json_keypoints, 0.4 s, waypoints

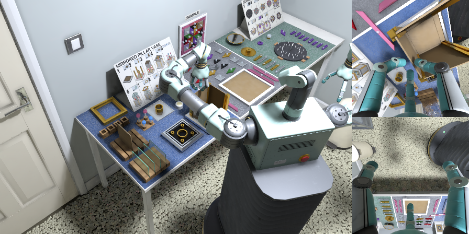R 304 -452 254, 0 0 -100, 0 100 0, 142, tips 0 -82 147, 71 41 147, -71 41 147. L 550 204 168, 1 -2 -100, -83 -56 1, 22, tips 0 19 147, 16 -10 146, -16 -10 146. Base. Camera -705 610 1329, 67 -15 -73, -21 -98 1
{"right": {"points": [304.2, -452.1, 373.9, 303.9, -533.1, 253.8, 303.9, -371.0, 253.9], "thumb": [0.0, -81.9, 146.7], "index": [70.7, 40.8, 146.7], "middle": [-70.7, 40.8, 146.7]}, "left": {"points": [549.7, 205.9, 288.2, 533.2, 192.0, 168.3, 567.7, 215.3, 168.1], "thumb": [0.0, 19.0, 146.6], "index": [16.3, -9.8, 146.2], "middle": [-15.9, -9.7, 146.2]}, "base": [0.0, 0.0, 0.000]}

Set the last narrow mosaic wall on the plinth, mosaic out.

{"right": {"points": [303.7, -451.3, 374.3, 303.5, -532.4, 254.4, 303.5, -370.3, 254.3], "thumb": [0.0, -81.8, 146.7], "middle": [-70.7, 40.8, 146.8]}, "left": {"points": [486.6, 355.9, 301.8, 477.8, 335.5, 182.0, 496.4, 373.2, 181.6], "thumb": [0.0, 19.4, 146.6], "index": [16.5, -9.8, 146.2], "middle": [-15.4, -9.6, 146.8]}, "base": [0.0, -0.1, 0.000]}
